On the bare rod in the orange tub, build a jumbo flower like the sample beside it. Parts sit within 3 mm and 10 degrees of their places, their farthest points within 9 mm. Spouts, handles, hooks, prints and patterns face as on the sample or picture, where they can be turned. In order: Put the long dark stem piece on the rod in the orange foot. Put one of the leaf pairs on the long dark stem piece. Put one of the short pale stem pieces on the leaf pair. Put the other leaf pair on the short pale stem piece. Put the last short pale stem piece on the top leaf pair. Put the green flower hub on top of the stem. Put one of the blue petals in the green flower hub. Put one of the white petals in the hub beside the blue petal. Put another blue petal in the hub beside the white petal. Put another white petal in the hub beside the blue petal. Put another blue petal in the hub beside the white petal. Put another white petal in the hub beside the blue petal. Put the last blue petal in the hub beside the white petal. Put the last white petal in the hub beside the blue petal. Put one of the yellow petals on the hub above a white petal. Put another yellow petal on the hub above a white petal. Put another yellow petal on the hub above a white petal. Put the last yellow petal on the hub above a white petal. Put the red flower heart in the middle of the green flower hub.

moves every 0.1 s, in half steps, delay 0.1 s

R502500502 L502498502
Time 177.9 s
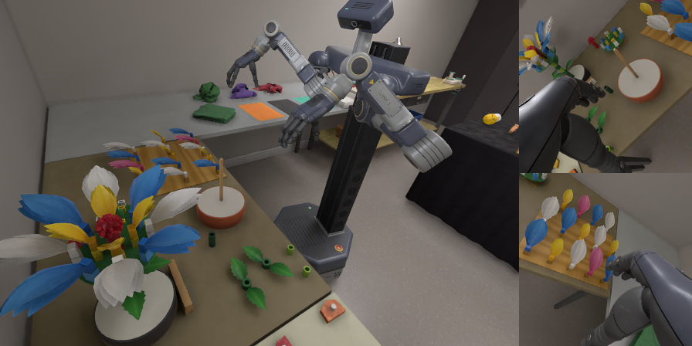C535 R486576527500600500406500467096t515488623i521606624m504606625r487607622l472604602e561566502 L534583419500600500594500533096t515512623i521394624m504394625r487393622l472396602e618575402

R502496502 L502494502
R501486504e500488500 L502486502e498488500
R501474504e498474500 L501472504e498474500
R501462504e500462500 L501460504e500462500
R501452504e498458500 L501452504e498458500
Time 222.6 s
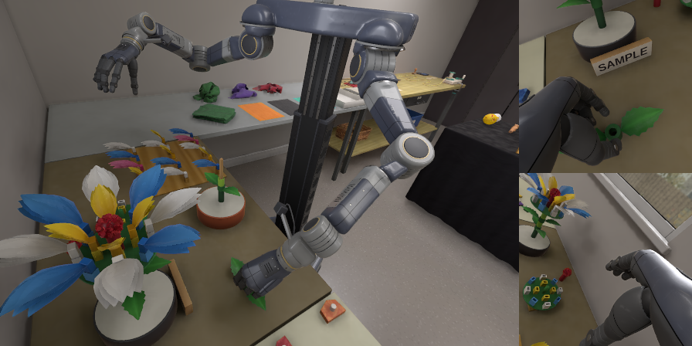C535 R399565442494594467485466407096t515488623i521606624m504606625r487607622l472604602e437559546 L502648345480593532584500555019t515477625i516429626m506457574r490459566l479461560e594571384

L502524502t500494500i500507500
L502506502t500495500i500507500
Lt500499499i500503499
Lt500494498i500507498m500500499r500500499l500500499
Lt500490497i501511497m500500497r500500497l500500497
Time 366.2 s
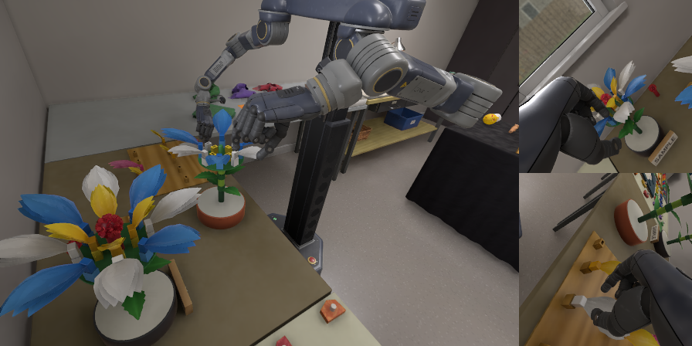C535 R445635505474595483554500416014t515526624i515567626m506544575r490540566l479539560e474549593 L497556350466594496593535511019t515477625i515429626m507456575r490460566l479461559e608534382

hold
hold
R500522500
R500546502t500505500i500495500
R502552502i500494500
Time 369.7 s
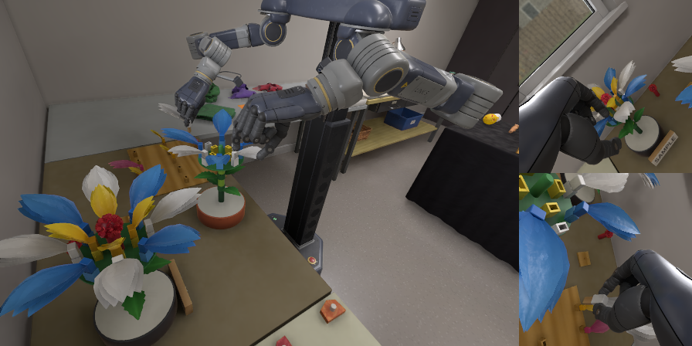C535 R447587443470594513467503406003t515533624i516558625m507546562r490543556l478541551e439544537 L497555350466594496593535511019t515477625i515429626m507456575r490460566l479461559e609534382

R539472460502518500500
R549468449500524500500e515470393
R556470440500530500500e525460380
R556480438502532502500
R546498453502528502500
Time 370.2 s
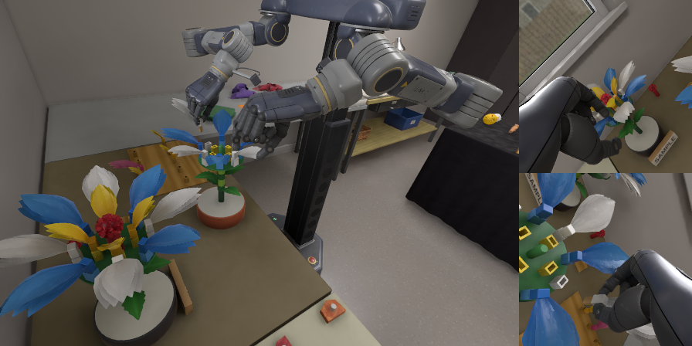C535 R460579429474594521446504416003t515533624i516558625m507546562r490543556l478541551e442537509 L497556350466594496593535511019t515477625i515429626m507456575r490460566l479461559e609534382

R528516474500522500500
R511522494500514500500
R502512502
hold
hold
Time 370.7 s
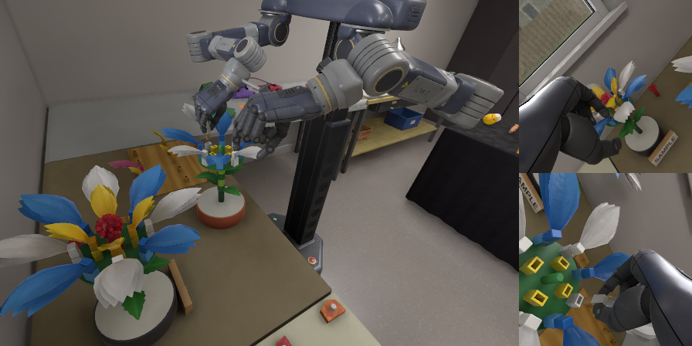C535 R465582423476594526434504425003t515533624i516558625m507546562r490543556l478541551e449538495 L497555350466594496593535511019t515477625i515429626m507456575r490460566l479461559e609534382

R502500502500500500500
R502504502
R502510502498502502500
R500514502497504504500
R499516504
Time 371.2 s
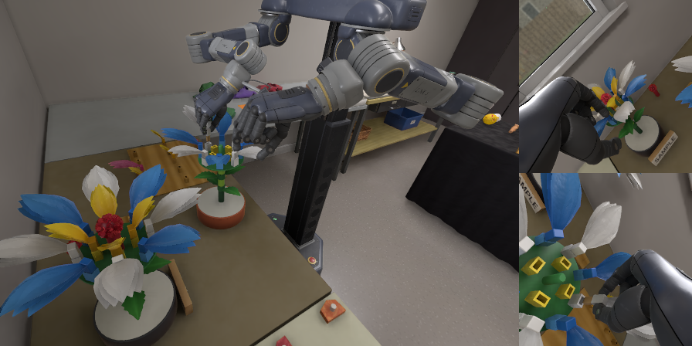C535 R465584423476594525433502426003t515533624i516558625m507546562r490543556l478541551e449539494 L497555350466594496593535511019t515477625i515429626m507456575r490460566l479461559e609534382

R499516506498502498500
R499516508495502495500
R499512508495502495500
R499506506
hold
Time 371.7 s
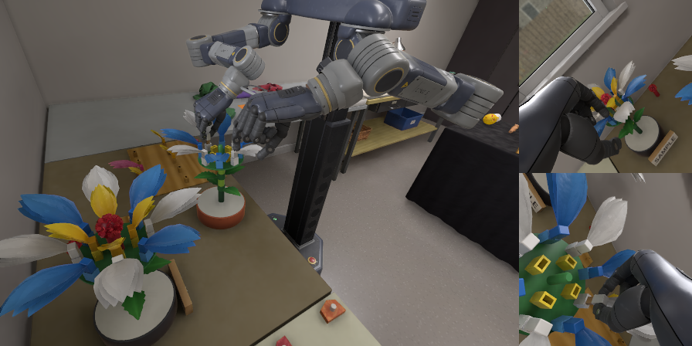C535 R465587424478595523432502427003t515533624i516558625m507546562r490543556l478541551e449542496 L497555350466594496593535511019t515477625i515429626m507456575r490460566l479461559e609534382

R502502502
hold
R501504504t502510497i502489496m500499501
R501510504t502512496i502487495
R501516504498502500500t502513496i502486495e500500500
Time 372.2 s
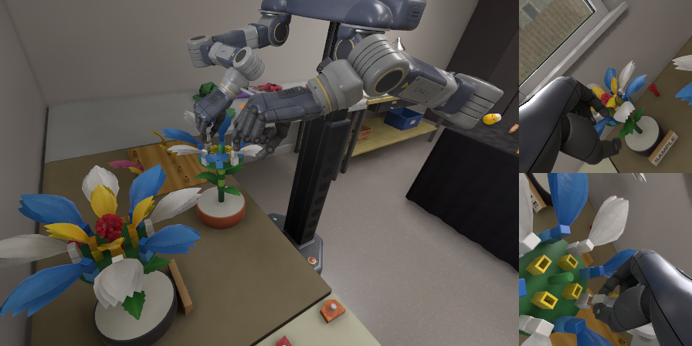C535 R465588424478595523432502427003t515534624i516558625m507545563r490543556l478541551e449543496 L497555350466594496593535511019t515477625i515429626m507456575r490460566l479461559e609534382

R501520504e502504498
R501518504500502500500t502513496m500500499
hold
hold
R502500502500496500500
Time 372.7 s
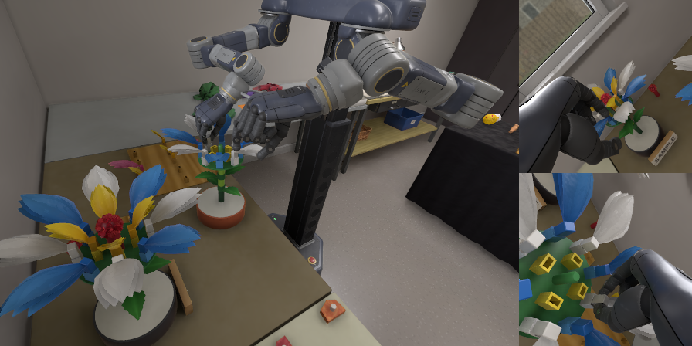C535 R465591424479595523431502428002t514534624i516557625m507545563r490543556l478541551e449543496 L497555350466594496593535511019t515477625i515429626m507456575r490460566l479461559e609534382

R502498502t501507498i501493498
Rt500501500i500499500
Rt500499500i500501500
R502500502t500497500i500502500
Rt500497500i500503500
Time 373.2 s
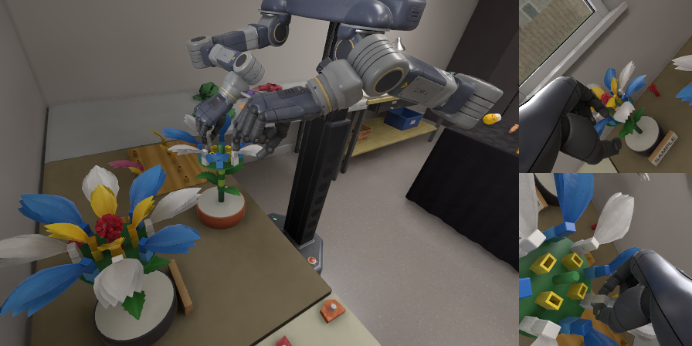C535 R465591423478595522432502427004t514532624i516559626m507545562r490543556l478541551e449543497 L497555350466594496593535511019t515477625i515429626m507456575r490460566l479461559e609534382

hold
Ri499503500m500500501
Ri499503500m500500504r500498504l501498503
Rm500499504r500499504l500498505
Ri500502500m500499508r500498507
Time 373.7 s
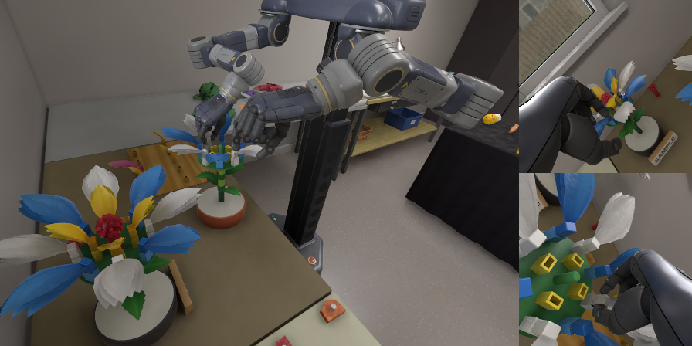C535 R465591423478595522432502427009t514530624i515563626m507544565r490541558l479540553e449543497 L497555350466594496593535511019t515477625i515429626m507456575r490460566l479461559e609534382

R502488500t501499501m500500505
R507470495m500500503r500499505l501500502
R506462491m500500502r500500502
R494468485r500500502l501500502
R488480486m499500502l500500502
